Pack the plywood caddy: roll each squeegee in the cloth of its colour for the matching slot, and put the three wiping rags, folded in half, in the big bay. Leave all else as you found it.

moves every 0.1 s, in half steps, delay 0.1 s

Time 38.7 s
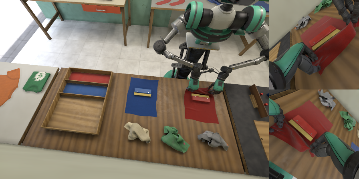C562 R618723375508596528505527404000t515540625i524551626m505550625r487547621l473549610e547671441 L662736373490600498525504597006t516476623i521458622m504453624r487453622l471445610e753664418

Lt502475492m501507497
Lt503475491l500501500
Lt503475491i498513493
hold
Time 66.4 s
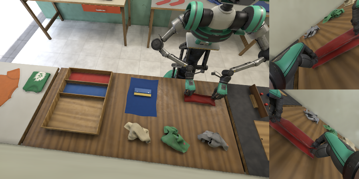C562 R614728364509597476500476403000t516537625i521551626m505551626r487547622l472549609e543676454 L661729357486597478522525594000t515461625i521449626m504451625r488453622l473451610e752665418

hold
R497502500506500500500t504533484m500491495 L501500499506500497500t504467484i498519491
R497500500513498501500t502523490i499491496m500498497r499506501l499506501 L501500499511500497500t503478490i499510495m500500498r499493501l499495500
R497500497516498501500t500501498i500508500m499511500r499516501l498514502 L501500499514502497500t501501498i500491501m500486501r499484501l497481501
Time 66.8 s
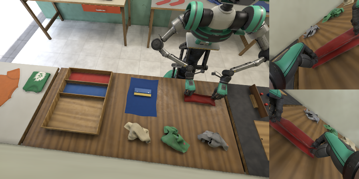C562 R614729364509597480501479402000t515538625i521551626m504552625r487548622l472550609e543676453 L661729357487597482523521595000t515460624i521449626m504451625r487452622l473451610e751665417

R497500497516498501500t500486500i500520500m500520501r500523500l500521501 L501500499514502497500t500516500i500482500m500481501r500477500l499474500
R497500500516500501500t499480501i500520500m500516500 L500500500516502496500t500522501i499482500m500484500r500484499l501481500
R500498500514500500500t499482501i500516500m500512500e500488480 L497498500516502496500i500484499m500487500r501492499
R501498499514498500500t500492500i500506500r500505500l501507499 L497498500514502497500t500508500i500493499r501494499l501497499
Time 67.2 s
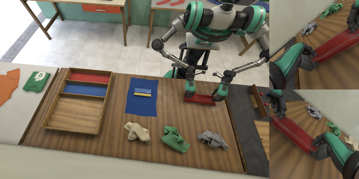C562 R613729364509599490501490401033t515523625i521571626m504570625r487570622l472570610e544674450 L661729357489599492524510596032t515477624i521430626m504432625r487431622l472427610e750663414

R500498500516498501500m500502500 L499498501514500497500m500496500
R500498500516498501500 L500498500514500497500
R501500499514498500500 L500500500514502497500r500499500
R501500499514498500500t500501500 L499500499514502497500
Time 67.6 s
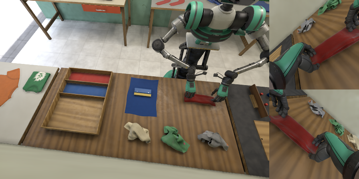C562 R613729364509600501503500400037t515521624i521573626m504572625r487573622l472575609e544673446 L661729357491600502525500597037t515479624i521427625m504428625r488427621l472425609e749661412

R501500501513498501500 L499498499514502497500
R500498500508500500500
L500498500
L500500503501500499500
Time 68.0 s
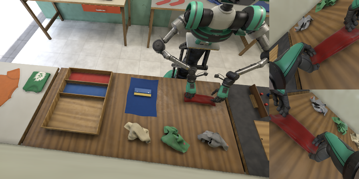C562 R613729365509599507503507400036t515521624i521573626m504572625r487573622l472575609e545672444 L661729357493599509526493596037t515479624i521427625m504428625r488427621l472425609e748660411

hold
hold
R500502500501500501500 L500502500
L500504500
R503506500503500500500 L499506501503500500500
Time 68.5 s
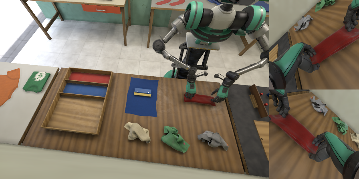C562 R613729365509599508503507400036t515521624i521573626m504572625r487573622l472575609e545672444 L661730358494599509526493596037t515479624i521427625m504428625r488427621l472425609e748661411

R504508501506500500500 L497508503504500499500
R504510504506500500500 L497512506507500498500
R503510506507498501500 L499516510508500497500e493498493
R503512508506498500500 L499520513508502497500i500500501
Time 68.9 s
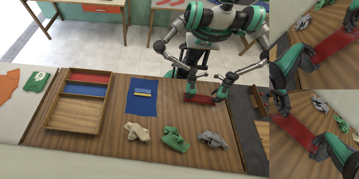C562 R614730365509599511503511401036t515521624i521573626m504572625r487573622l472575609e546673443 L661730358494599512525490596037t515479624i521428625m504428625r488427621l472425609e747660410

R503510508506500500500 L500526517508502497500
R502510513 L500528523
R503508514 L503530528
R503506517 L505532530
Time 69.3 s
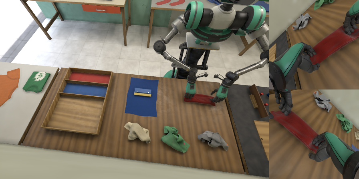C562 R615733368508599514503514401036t515521624i521573626m504572625r487573622l472575609e547673443 L660730359494599512526490596036t515479624i521428625m504428625r488427621l472425609e747660410

R503502517i500499499 L506532531i501499502
R500502517 L506532534
R500502517 L505534535
R502502518 L505536535
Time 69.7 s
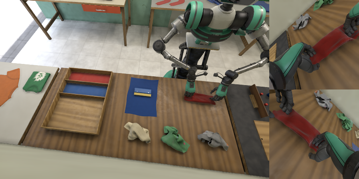C562 R615733372508599514503514401036t515521624i521572625m504572625r487573622l472575609e545674446 L661730363493599511526491596037t515479624i521426626m504428625r488427621l472425609e749661412

R503502517 L506530528i500498501
R503500517 L505512521
R502502518 L503510523i500496501
R502502518 L503508523
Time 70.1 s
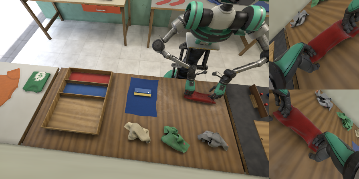C562 R616733375508599514503514401036t515521624i521572625m504572625r487573622l472575609e544674448 L661734368495599515526487596035t515479624i521430626m504428625r488427621l472425609e749662413

R502502518 L503506520i500496500
R503504517 L503504517
R502504516 L500502514i500499499
R500504511m500501501 L500500511i500501499
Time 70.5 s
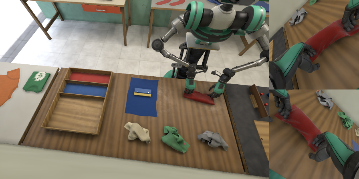C562 R616733379508599514503513401035t515521624i521572625m504572625r487573622l472575609e543674449 L662735372495599515526486596038t515479624i521426626m504428625r488427621l472425609e750662414

R500504508 L500500508
Li500501500
Li500501500
hold
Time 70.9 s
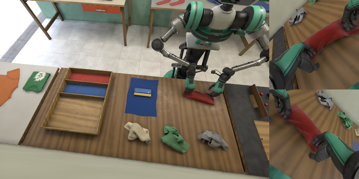C562 R616733380508599514503513401036t515521624i521572625m504572625r487573622l472575609e543674450 L662735374495599516526486596037t515479624i521427625m504428625r488427621l472425609e751662414

hold
R499496501t500494500i500506501m499508501r500506500l500506500 L500494500t500505500i500494500m500493500r500494500l500494500
R499488504500500500500m499509501 L501486501497500500500m500492500
R499478504497500500500m499509500 L501474504t500505500m500494500
R500468506496500499500i500502500m500502500 L502468507496500501500m500499500e511484500
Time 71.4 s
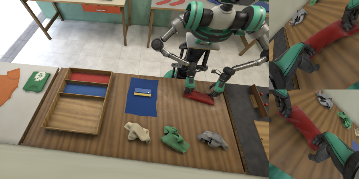C562 R616731381508599513503513401048t515516624i521577626m503581626r487578622l472581609e542673450 L662732374495599514526487596047t515484624i521422625m504421625r488422621l472420609e752662415

R502460510494500500500m501498500 L503460511494500503500
R500458514492500500500m501497500e484482504 L504458516493498502500
R502458518490500499500 L509456523490498502500
R503462523490500499500 L510460527489500503500
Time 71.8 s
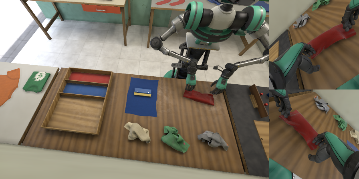C562 R616723383509599507503507400048t515516624i521578626m504579626r487579622l472581609e539670452 L663724377493599509525493596048t515485624i521422625m504421625r488421621l472419609e755658416

R505468524492502500500 L512466528490500502500
R505476521492502500500 L510474527493500502500
R503484517494500500500 L510480521496500501500
R503490511496500499500 L507486515496500501500
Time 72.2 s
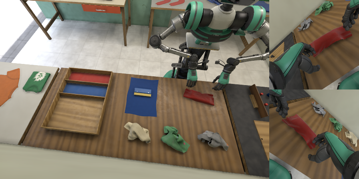C562 R617718387509600501502501400048t515516624i521578626m504579626r487579622l472581609e537669454 L665718382492600503525499597048t515485624i521422625m504421625r488421621l472419609e760656420

R502494507497500500500 L503492508
hold
hold
hold
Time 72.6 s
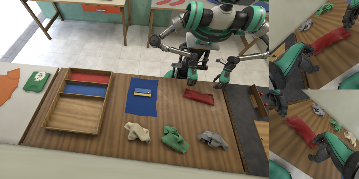C562 R617717388509600500502500400048t515516624i521578626m504579626r487579622l472581609e537669455 L666717383492600502525500597048t515485624i521422625m504421625r488421621l472419609e760656421

L500500500 B500499500
B501494500
B501487500
B502479500
B502471500
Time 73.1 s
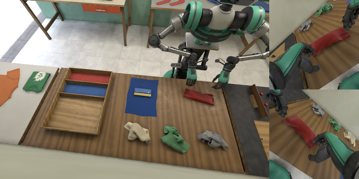C562 R613717388508600500502500400048t515516624i521578626m504579626r487579622l472581609e533669455 L662717383491600502525500597048t515485624i521422625m504421625r488421621l472419609e756656421

R494500500 B503464500
B504459500
B504454500
B505448501
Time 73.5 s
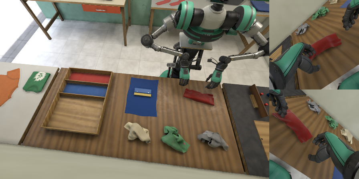C562 R597717389509600500502500400048t515516624i521578626m504579626r487579622l472581609e516669455 L645717383491600502525500597048t515485624i521422625m504421625r488421621l472419609e739656421

B505443501
B505440500
B505437500
B506434500
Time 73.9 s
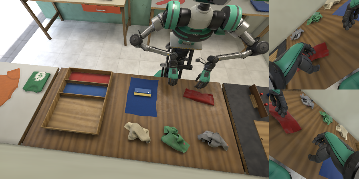C562 R572717389509600500503500400048t515516624i521578626m504579626r487579622l472581609e492669456 L621717384492600502525500597048t515485624i521422625m504421625r488421621l472419609e715656422

B506433500
B506433500
B506433500
B506433501
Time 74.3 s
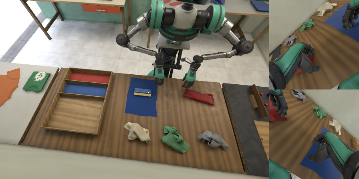C562 R544717390509600500503500400048t515516624i521578626m504579626r487579622l472581609e464669457 L593717385492600502525500597048t515485624i521422625m504421625r488421621l472419609e687656423

B506435500
B505439500
B505442500
B505446501
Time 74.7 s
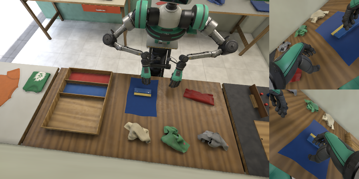C562 R518717391509600500503500400048t515516624i521578626m504579626r487579622l472581609e438669458 L567717386492600502525500597048t515485624i521422625m504421625r488421621l472419609e662656424

B505451500
B504457500
B503462500
B502469500
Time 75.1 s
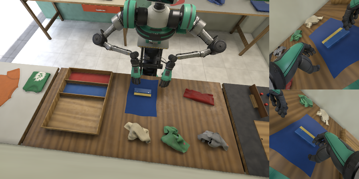C562 R500717391509600500503500400048t515516624i521578626m504579626r487579622l472581609e420669458 L548717386492600502525500597048t515485624i521422625m504421625r488421621l472419609e643656424

B502476500
B502483500
B501490500
hold
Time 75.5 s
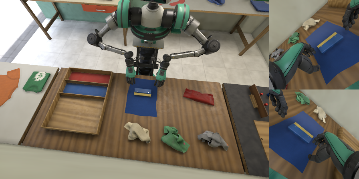C562 R492717391509600500503500400048t515516624i521578626m504579626r487579622l472581609e412669458 L541717386492600502525500597048t515485624i521422625m504421625r488421621l472419609e635656424

hold
hold
hold
hold
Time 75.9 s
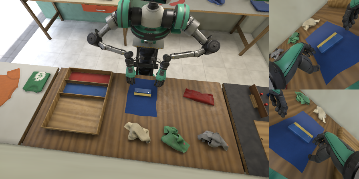C562 R493717391509600500503500400048t515516624i521578626m504579626r487579622l472581609e412669458 L541717386491600502525500597048t515485624i521422625m504421625r488421621l472419609e635656424

hold
hold
hold
R500500503500496500500i500499500m500499500r500499500l501498500 L501500501500506500500t500499500i500502500m500502500r500501500l500501500
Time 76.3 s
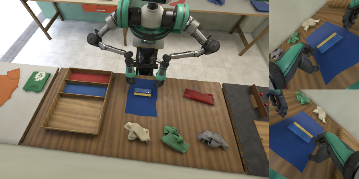C562 R492717391509600500503500400048t515516624i521578626m504579626r487579622l472581609e412669458 L541717386492600502525500597048t515485624i521422625m504421625r488421621l472419609e635656424

R499500504500490500500t500505500i500497500m500498500 L503500503500510500500t500496500m500501500
R497500506500482500500t500501500i500499500m500499500 L504500504500518500500t500499500m500502500
R497500506500476500500m500499500 L504498504499524499500
R496500507497470500500 L506500506497530500500
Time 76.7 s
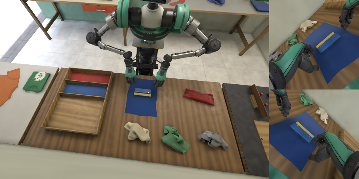C562 R492717392509600501514500401045t515517624i521577626m504577626r487578622l473579609e410666460 L542717387492600503536500593045t515483624i521423625m504423625r488422621l472420609e638654426

R496500510497466500500 L506500508499534501500
R496500510499462501500 L506502508500538500500
R496502510500462500500 L506502508499538499500
R497504509500462500500 L506504508499538499500
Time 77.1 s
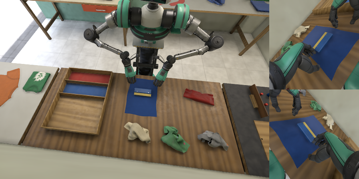C562 R491717394507600502539499408045t515517624i521577626m504577626r487578622l473579609e406660462 L543717389493600504559501581045t515483624i521423625m504424625r488422621l472420609e641650429

R499504510500462500500 L506504508499538499500
R499504510499462501500 L504504507500538500500
R499504510497462500500 L504502507499538501500
R497504509499462499500 L504504507499538501500
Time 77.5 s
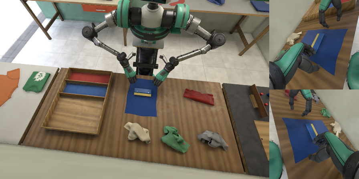C562 R491719396506600503562499422045t515517624i521577626m504577626r487578622l473579609e405657463 L544718390495600505578501562045t515483624i521423625m504424625r488422621l472420609e643647431

R497504509500462500500 L503504508499538499500
R499504507499462501500 L502504507499538499500e497486489
R502504507497462500500 L502506507499538499500
R500504508499462499500 L502506507497538500500
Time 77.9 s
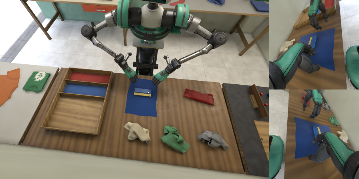C562 R491719398505600503581498441045t515517624i521577626m504577626r487578622l473579609e404655461 L544719392496600505592502539045t515483624i521423625m504424625r488422621l472420609e642644429

R502504510500462500500 L502506510499538499500
R500504508499462501500 L500504508500538500500
R503506508500462500500 L500506508500538500500
R502508507500462500500 L500508506500538500500
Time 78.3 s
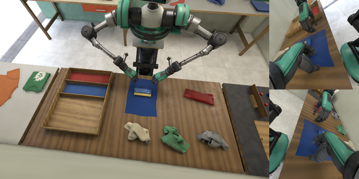C562 R491721400504600504594498465045t515517624i521577626m504577626r487578622l473579609e405655459 L545721394498600505599502513045t515483624i521423625m504424625r488422621l472420609e641644427

R502508507500462500500 L499508507500540500500
R503508508500462500500e511506477 L499508507500540500500
R503508508500462500500e512506476 L497508509500538500500
R504510507500462500500e514510474 L499510507500538500500
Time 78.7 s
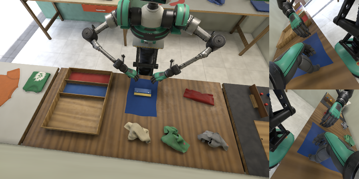C562 R492722401502600505600498492045t515517624i521577626m504577626r487578622l473579609e407657454 L545723395499600506599502485045t515483624i521423625m504424625r488422621l472420609e638646423

R504510507500462500500 L497512509500538500500
R504510507500462500500 L499514507500538500500e478508476
R504510507500462500500 L499512507500538500500
R504512507500462500500 L496514507500538500500
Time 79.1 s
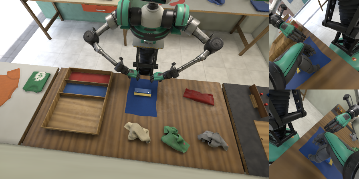C562 R492724403501600505598498519045t515517624i521577626m504577626r487578622l473579609e411660449 L544725397500600506591502459045t515483624i521423625m504424625r488422621l472420609e633648418

R506512506500464500500 L494514509500538500500
R506510506500468500500 L496512507500532500500
R506508506500472500500 L499510504500526500500
R504506504500478500500 L499508504499520499500
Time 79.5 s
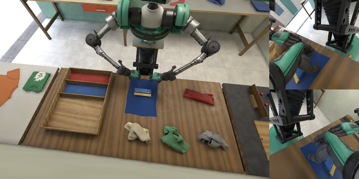C562 R493727404500600506591498541045t515517624i521577626m504577626r487578622l473579609e415662445 L544728398501600506579502439045t515483624i521423625m504424625r488422621l472420609e629651415

R503506503500486500500 L499506504499516499500
R501502501500492500500
L500500500
hold
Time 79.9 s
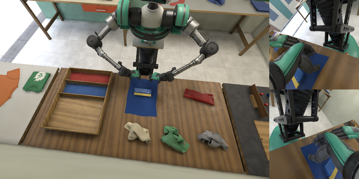C562 R494727404499600506588498548045t515517624i521577626m504577626r487578622l473579609e416663443 L543729398502600505575502434045t515483624i521423625m504424625r488422621l472420609e627652413

R500500500
L500500500
R499504499 L500502500
R499506499 L499506501
R499510499 L500510503
R497514497 L500514503
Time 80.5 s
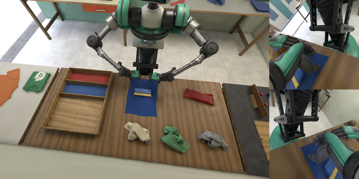C562 R494728404499600506588498548045t515517624i521577626m504577626r487578622l473579609e416663443 L543729398502600505575502434045t515483624i521423625m504424625r488422621l472420609e627652413

R496518499 L500518503
R497520500 L499522501
R500520500 L499520501
R500516500 L500516500e494502497
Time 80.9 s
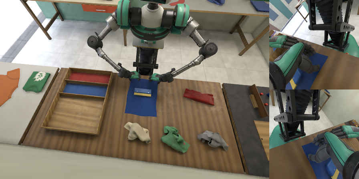C562 R493732404499600506588498548045t515517624i521577626m504577626r487578622l473579609e417665443 L543733399502600505575502434045t515483624i521423625m504424625r488422621l472420609e626654413

R500512500 L500512500e496498496
R499508499 L500508500
hold
R500500500
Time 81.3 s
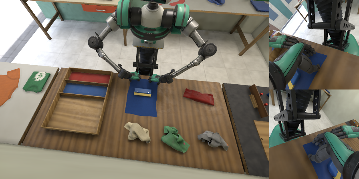C562 R493735404499600506588498548045t515517624i521577626m504577626r487578622l473579609e418666443 L543736399502600505575502434045t515483624i521423625m504424625r488422621l472420609e625654413

hold
hold
L500502500
R500502500t499500500
L500502500
Lt500500501
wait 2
R501502499t500505500i500494500m500494500r500494500l500496500 L499504499t500495500i500505500m500505500r500504500l500505500
R503502497 L497504497t500494499
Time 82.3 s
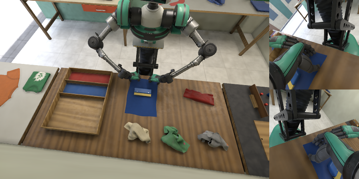C562 R493735404499600505588498548044t515517624i521576626m504576626r487577622l473578609e418666443 L543736399503600505575501434044t516483625i521424625m504424625r488423621l472421609e625654413

R504502496i500494500m500494500r500494500l500496500 L496504499i500505500r500505500l500505500
R504502496t500504500i500494500m500494500r500494500l500496500 L494504497t499495500i500505500m500505500r500504500l500505500
R504502496t499504500i500494500m500494500r500494500l500496500 L494502497t499496500i500505500r500504500l500505500
R504502496t499504500i500494500m500494500r500494500l500496500 L496502499i500505500m500505500r500504500l501505500
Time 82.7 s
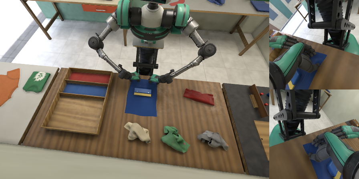C562 R494735403499600505588498548031t516522624i521568626m504568626r487568622l473573609e418666442 L542736398503600505575501434032t516478624i521431625m504431625r488429621l472428609e624654412

R506502497t499504500i500494500m500494500r500494500l500495500 L496502499t499496500i500505500m500505500r500504500l501505500
R506502497t499504500i500494500m500494500r500494500l500495500 L494502497t499496500i500505500r500504500l500505500
R506502497t500505500i500494500m500494500r500494500l500495500 L494502497t499496500i500505500m500505500r500504500l500505500
R504502496t500505500i500493500m500494500r500494500l500495500 L496502499t499495500i500506500m500505500r500504500l500505500
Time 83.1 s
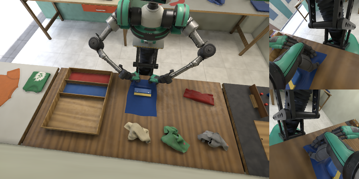C562 R495735402499600505588498548020t515526625i521560626m504560626r487561622l473567609e419666442 L541736398503600505575501434022t516474624i521437626m504436625r488433621l472434609e623654412

R504502496t500505500i500493500m500494500r500494500l500495500 L496502499t499495500i500506500m500505500r500504500l500505500
Rt499505500i500493500m500494500r500494499l500495500 L496502499t500495500i500506500m500505500r500504500l500505500
R503502497t499505500i500493499m500495500r500494499l500495500 L493502499t500495500i500506500m500505500r500504500l500505500
R504502496t499506500i500493499m500495500r500494500l500495500 Lt500495500i500506500m500505500r500504500l500505500
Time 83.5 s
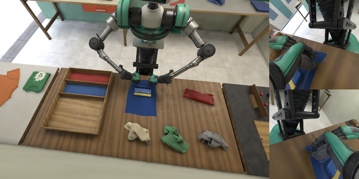C562 R495735402499600505588498548006t516531625i521552626m504553626r487554621l472561609e420666441 L540736397502600505575501434010t515469625i521444626m504443625r488438621l472441609e622655411

R506502497t499506500i500494499m500495500r501495500l500495500 L496502499t500495500i500506500m500505500r500504500l500505500
R506502497t499506500m500495500r501495500l500494500 L497502497t499495500i500507499m500505500r500504500l500505500
R506502497t499507499l500494500 L494502497t499494500m500505500r500504500l500505500
Rt500508499r500498500l500494500 Lt499494500i500504499m500505500r500504500l500505500
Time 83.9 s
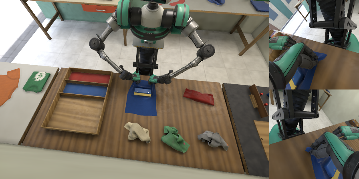C562 R496735401499600505588498548000t515536625i522549625m504548626r488548622l472554610e420667440 L539736397502600505575501434000t516465625i521450625m504448626r488443621l472447609e622655411

R503504497t500504499i499500500l500495500 L496504499t499497499r500505500l501504500
Rt501516495i498493498m500496498 L499504499t501484495i499509497m500504498r500509500
Rt502527488i498486494m500492496 Lt502473488i497516493m501507496
Rt504535483i498481492m501490495 Lt504464483i497520490m501509495l500501500
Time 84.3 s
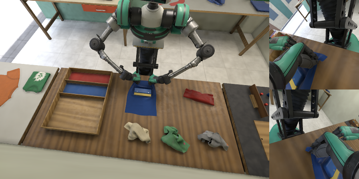C562 R497735400499600505588498548000t515538625i522550626m503547625r488547622l472549610e421667440 L539736397502600505575501434000t516463625i523450626m504451625r488452622l473451609e621655410

hold
hold
R499502501 Lt505470485
hold
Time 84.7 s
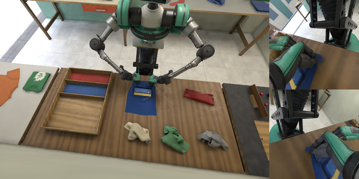C562 R497735400499600505588498548000t514540624i521550626m503546625r488547622l472549610e421667440 L539736397502600505575501434000t513458624i521448626m503451625r488453621l472451609e621655410

Rt505532484i498481491
L500502500
R500496500501502501500 L500496500503500500500
R500488497503504500500 L500488497503498500500
R498478493504506499500 L498478493503494500500
R498470490506508500500 L500470489506492500500
